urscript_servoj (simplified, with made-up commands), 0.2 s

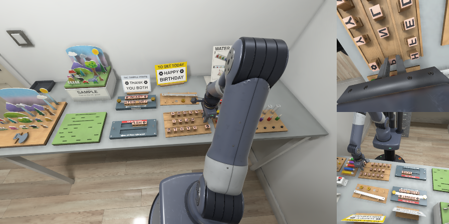R joints 14 40 97 0 43 75, 468 -99 32, 0 0 -100, 100 3 0, 19. Torso joints 486. Base. Camera 17 148 685, 62 -5 -78, -7 -100 0
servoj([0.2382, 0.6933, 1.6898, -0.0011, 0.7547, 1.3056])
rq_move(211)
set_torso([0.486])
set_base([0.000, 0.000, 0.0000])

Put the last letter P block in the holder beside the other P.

servoj([0.2331, 0.6385, 1.6827, -0.0011, 0.8165, 1.3107])
rq_move(255)
